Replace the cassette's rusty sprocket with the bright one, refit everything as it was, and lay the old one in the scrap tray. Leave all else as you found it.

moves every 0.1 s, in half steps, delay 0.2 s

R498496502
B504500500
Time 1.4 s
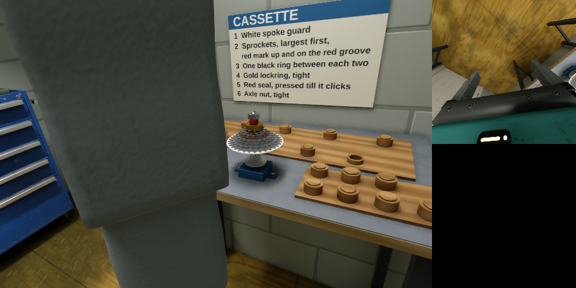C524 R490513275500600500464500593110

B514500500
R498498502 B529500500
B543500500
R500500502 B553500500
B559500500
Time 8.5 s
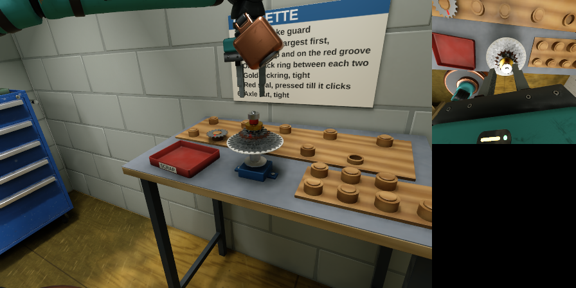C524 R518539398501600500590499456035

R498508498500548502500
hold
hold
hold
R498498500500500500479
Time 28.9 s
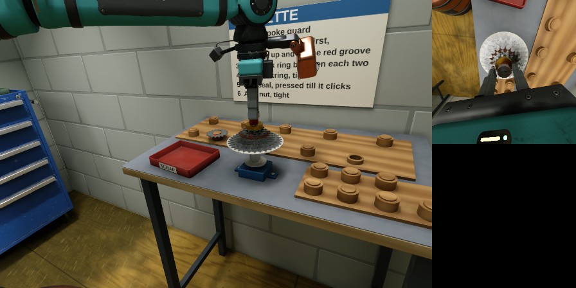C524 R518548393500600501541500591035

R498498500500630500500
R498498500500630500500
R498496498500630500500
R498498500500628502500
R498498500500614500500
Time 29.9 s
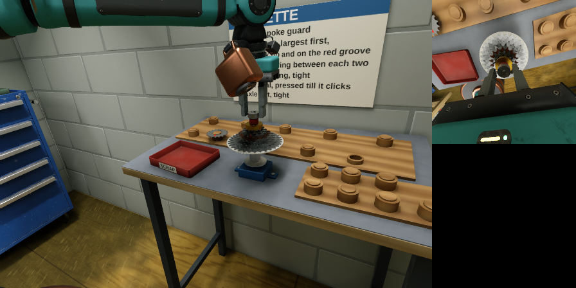C524 R518548393500600500581500441035

R498498498500500500500
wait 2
R498498500500470500480
R498498500500440500500
R498498500500404500500
R498498500500386500500
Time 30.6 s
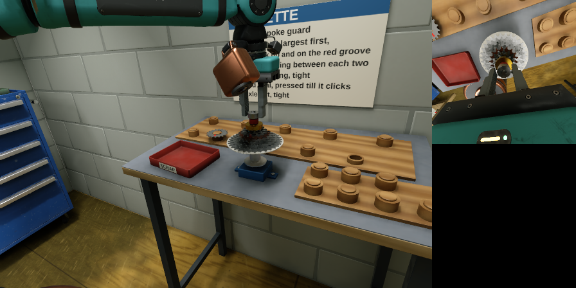C524 R518548393500600500586500449027

R498498500500372500500
R498498500500370500500
R498498500500368500500
R498498500500370500500
R498498500500370500500
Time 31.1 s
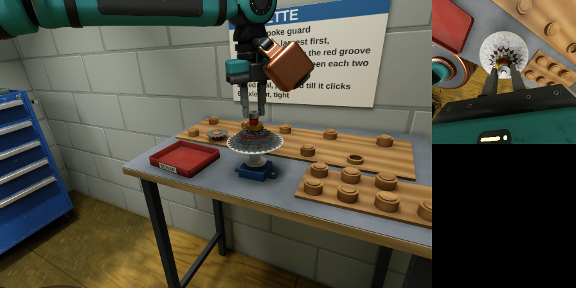C524 R518548393500600500593500538027

R498498500500370500500
R498498500500368500500
R498498500500368500500
R498498500500370500500
R498498498500370500500
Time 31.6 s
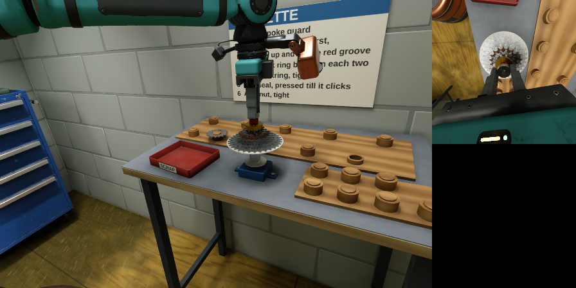C524 R518548393500600500514500599027

R498498498500370500500
R498498498500368500500
R498498498500370500500
R498498498500370500500
R498498498500370500500
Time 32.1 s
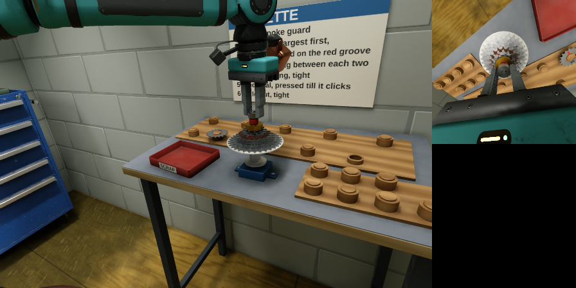C524 R518548394500600500422500562027

R498498498500368500500
R498498498500368500500
R498498498500370500500
R498498498500370500500
R498498498500370500500
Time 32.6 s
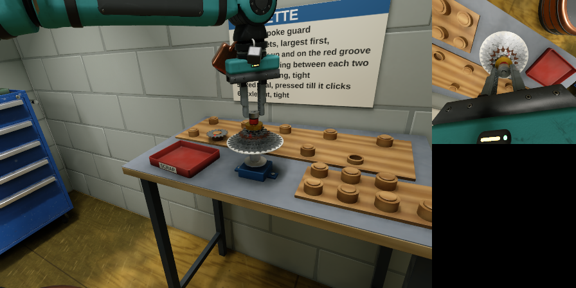C524 R518548394500600500407500464027

R498498498500368500500
R498498498500372500500
R498498498500386500500
R498498498500408500500
R500498498500444500500
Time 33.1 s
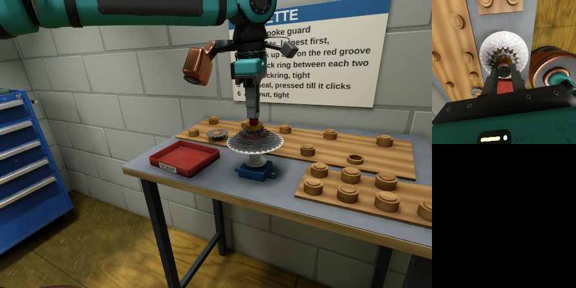C524 R518547393500600500482500402027

hold
hold
hold
R498498498500528500510
R498498500500560500508
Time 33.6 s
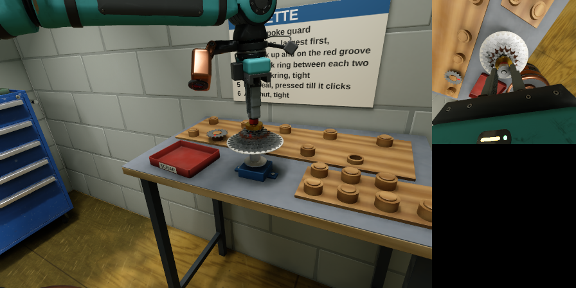C524 R518547393500600500515500401027

R498498500500596498500
R498496500500616498500
R498496498500628500500
R498496498502630500500
R498498500502630500500
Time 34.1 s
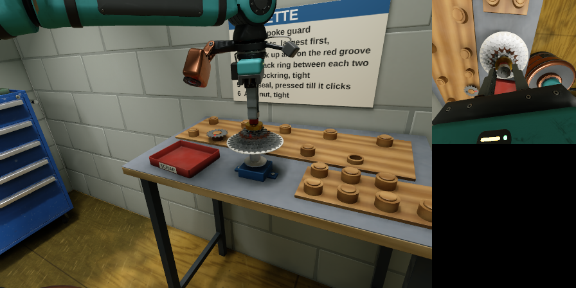C524 R518547393500600499456500410035

R498498500500630498500
R498498500500632500500
R498498500500632500500
R498496500502632498500
R498496500500630498500
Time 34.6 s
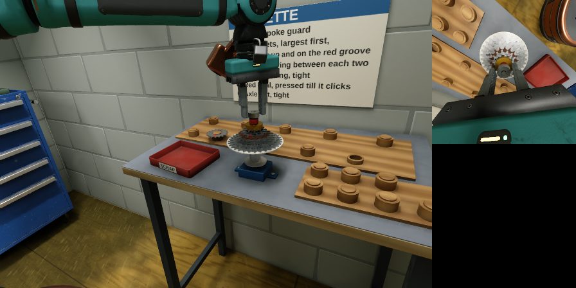C524 R518548393500600499400500492035

R498496498500630498500
R498498498500630500500
R498498500500630500500
R498498500500630498500
R498498500500630498500
